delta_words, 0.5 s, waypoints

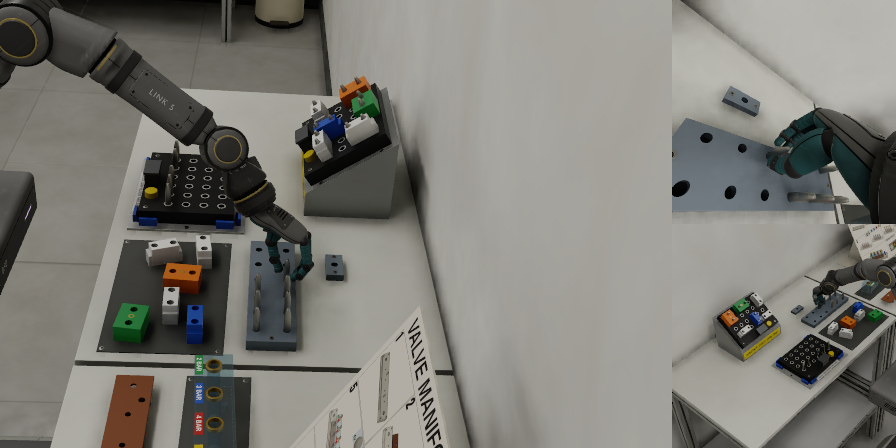R -6 839 1145, 1 100 0, 92 -1 -38, 16, tips 12 25 104, 18 53 105, 4 53 105. Base. Camera 880, 4 55 84, 100 -8 0

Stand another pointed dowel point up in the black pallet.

R left 1 close 10t500504500i500494500m500496500 B500500500
